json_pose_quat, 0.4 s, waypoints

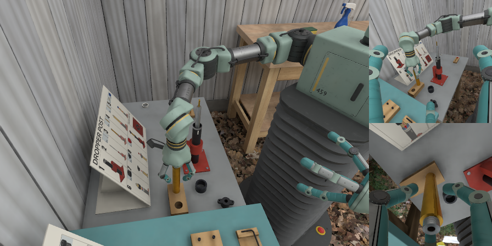R 609 -174 132, 0 0 -100, -100 -6 0, 47, tips 0 -32 146, 28 16 147, -27 16 147. L 438 131 385, 13 -99 -7, -91 -15 39, 142, tips 0 82 147, 71 -41 147, -71 -41 147. Base. Camera 885 240 799, -45 -61 -66, -82 57 3
{"right": {"position": [0.609, -0.174, 0.132], "rotation": [0.000, 0.728, -0.685, -0.001], "gripper": 0.047, "thumb": [0.000, -0.032, 0.146], "index": [0.028, 0.016, 0.147], "middle": [-0.027, 0.016, 0.147]}, "left": {"position": [0.438, 0.131, 0.385], "rotation": [0.544, 0.636, -0.362, 0.411], "gripper": 0.142, "thumb": [0.000, 0.082, 0.147], "index": [0.071, -0.041, 0.147], "middle": [-0.071, -0.041, 0.147]}, "base": [0.000, 0.000, 0.000]}

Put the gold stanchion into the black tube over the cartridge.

{"right": {"position": [0.609, -0.174, 0.122], "rotation": [-0.001, 0.728, -0.685, 0.000], "thumb": [0.000, -0.031, 0.146], "index": [0.027, 0.016, 0.147], "middle": [-0.026, 0.015, 0.146]}}
